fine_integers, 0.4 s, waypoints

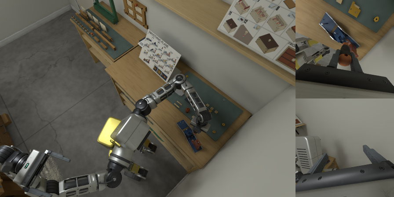R -39 -273 683, 97 6 -24, 8 -99 7, 110. L 418 243 189, -3 -10 -99, 98 -20 -1, 31. Base. Camera 314 -164 1321, -23 41 -88, 93 37 -7
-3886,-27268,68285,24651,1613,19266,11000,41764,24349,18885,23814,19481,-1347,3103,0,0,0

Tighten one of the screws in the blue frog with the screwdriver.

-3880,-27188,68231,24763,1577,19125,11000,41764,24349,18285,26620,15665,-1556,45,0,-1,-3
